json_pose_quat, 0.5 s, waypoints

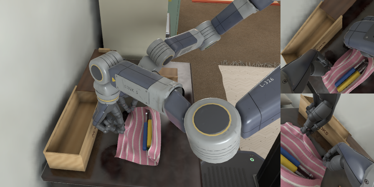R 545 15 16, -4 -1 -100, 98 20 -4, 0, tips 15 38 125, 23 49 125, 6 49 126, -10 41 58, -21 40 53. L 552 140 47, -54 7 -84, -83 13 55, 0, tips 15 -45 124, 24 -50 126, 5 -45 125, -10 -43 56, -22 -41 51. Base. Camera 443 651 626, 7 -76 -64, -100 -10 0
{"right": {"position": [0.545, 0.015, 0.016], "rotation": [0.014, -0.632, -0.774, 0.015], "gripper": 0.000, "thumb": [0.015, 0.038, 0.125], "index": [0.023, 0.049, 0.125], "middle": [0.006, 0.049, 0.126], "ring": [-0.010, 0.041, 0.058], "little": [-0.021, 0.040, 0.053]}, "left": {"position": [0.552, 0.140, 0.047], "rotation": [0.189, 0.625, -0.727, -0.214], "gripper": 0.000, "thumb": [0.015, -0.045, 0.124], "index": [0.024, -0.050, 0.126], "middle": [0.005, -0.045, 0.125], "ring": [-0.010, -0.043, 0.056], "little": [-0.022, -0.041, 0.051]}, "base": [0.000, 0.000, 0.000]}

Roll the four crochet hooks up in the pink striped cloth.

{"right": {"position": [0.521, 0.015, 0.044], "rotation": [-0.031, -0.613, -0.788, -0.039], "gripper": 0.001, "thumb": [0.016, 0.057, 0.118], "index": [0.021, 0.043, 0.122], "middle": [0.006, 0.039, 0.122], "ring": [-0.011, 0.042, 0.056], "little": [-0.022, 0.042, 0.051]}, "left": {"position": [0.516, 0.146, 0.069], "rotation": [0.125, 0.584, -0.786, -0.163], "thumb": [0.017, -0.057, 0.119], "index": [0.021, -0.042, 0.123], "middle": [0.005, -0.039, 0.121], "little": [-0.021, -0.041, 0.052]}}
